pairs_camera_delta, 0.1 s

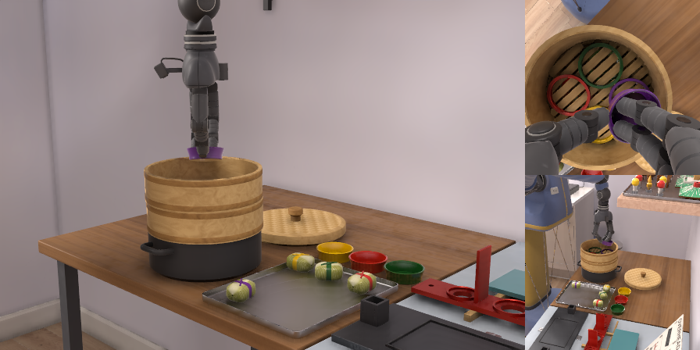R -112 -58 1354, 1 97 22, 1 -22 97, 4, tips 0 -14 176, 15 14 178, -15 12 178. Base. Camera 471, -1 -98 -22

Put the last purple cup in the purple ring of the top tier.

position x=+0 y=-1 z=+0 rotation rx=+0.0 ry=-0.1 rz=+0.2 grip=-4 thumb thumb_x=+0 thumb_y=+5 thumb_z=-2 index index_x=+0 index_y=-6 index_z=-3 middle middle_x=+0 middle_y=-7 middle_z=-3 | base forward=+0 left=+0 turn_left=+0.0
